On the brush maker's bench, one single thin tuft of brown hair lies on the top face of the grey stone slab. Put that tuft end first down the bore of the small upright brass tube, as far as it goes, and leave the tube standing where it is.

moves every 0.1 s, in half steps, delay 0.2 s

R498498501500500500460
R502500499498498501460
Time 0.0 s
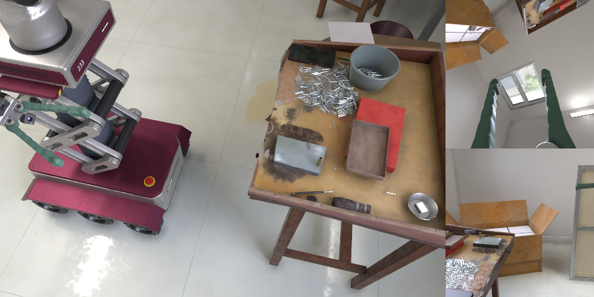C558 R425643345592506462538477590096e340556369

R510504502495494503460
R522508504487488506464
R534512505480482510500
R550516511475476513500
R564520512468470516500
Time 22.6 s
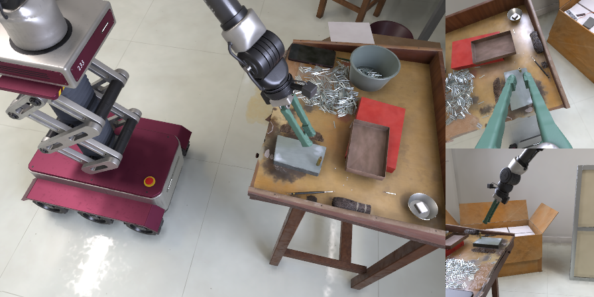C558 R553681367550584478461500408016e456572416

hold
R496498500
hold
hold
hold
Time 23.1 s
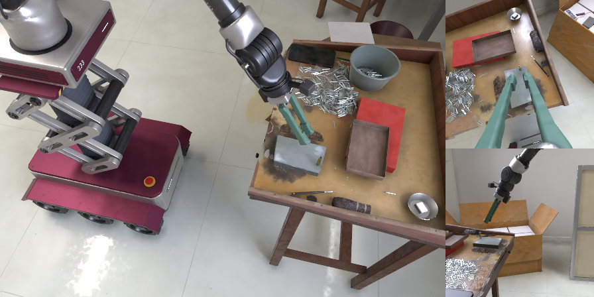C558 R552681368550584478461500408016e455570416

hold
hold
hold
hold
hold
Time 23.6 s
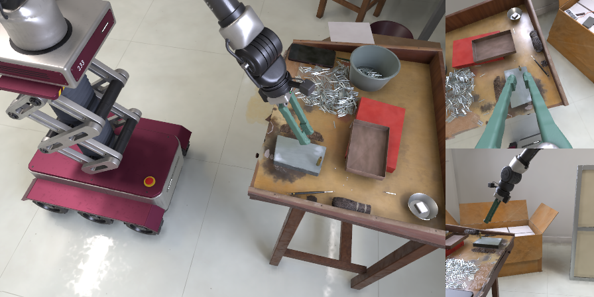C558 R552681368550584478461500408016e455570416

done
